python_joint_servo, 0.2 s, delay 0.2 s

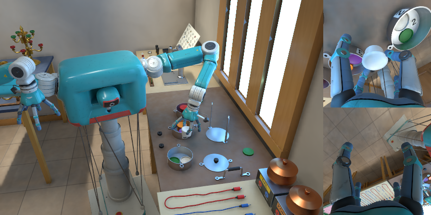R joints 91 86 -49 124 123 -107 -24, 311 -300 1163, 0 0 -100, 0 100 0, 126, tips 0 -73 123, 72 0 123, 0 72 123, -72 0 123. L joints 54 100 -70 132 -81 59 31, 294 357 900, -4 -24 -97, 98 -18 1, 49, tips 0 31 123, 75 0 122, 0 -32 123, -75 0 122. Torso joints 438. Base. Camera 1314 -140 1761, -79 28 -54, 35 94 -3
right.servo_j([1.592, 1.498, -0.862, 2.157, 2.154, -1.868, -0.413])
right.gripper.move(0.126)
right.move_thumb(0.000, -0.073, 0.123)
right.move_index(0.072, 0.000, 0.123)
right.move_middle(0.000, 0.072, 0.123)
right.move_ring(-0.072, 0.000, 0.123)
left.servo_j([0.938, 1.740, -1.229, 2.309, -1.414, 1.030, 0.541])
left.gripper.move(0.049)
left.move_thumb(0.000, 0.031, 0.123)
left.move_index(0.075, 0.000, 0.122)
left.move_middle(0.000, -0.032, 0.123)
left.move_ring(-0.075, 0.000, 0.122)
torso.move(0.438)
base.move(0.000, 0.000, 0.000)

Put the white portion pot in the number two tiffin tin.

right.servo_j([1.589, 1.508, -0.858, 2.164, 2.157, -1.865, -0.415])
left.servo_j([0.940, 1.740, -1.227, 2.316, -1.417, 1.032, 0.549])
left.gripper.move(0.035)
left.move_thumb(0.000, 0.018, 0.119)
left.move_middle(0.000, -0.012, 0.116)
base.move(0.061, -0.003, -0.141)
